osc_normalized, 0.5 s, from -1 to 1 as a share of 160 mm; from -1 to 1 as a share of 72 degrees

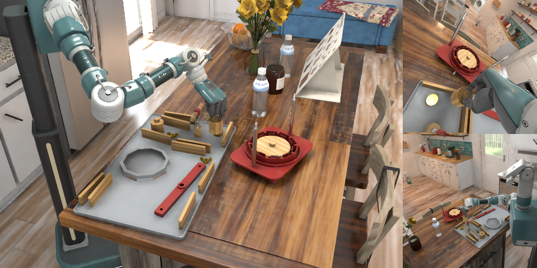R 509 -399 135, 0 0 -100, 61 -79 0, 7, tips 15 32 124, 15 63 125, 7 44 68, -10 40 60, -21 39 54. Base. Camera 79 -1581 904, 25 79 -56, 95 -31 -2

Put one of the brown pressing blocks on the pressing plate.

[0.616, -0.554, 0.163, 0.000, 0.000, 0.000, 1.00, 0.000, 0.000, 0.000, 0.000, 0.000, 0.000, 0.001, 0.000, -0.018, 0.001, 0.008, -0.014, -0.004, 0.007, -0.014, 0.000, 0.000, 0.000]
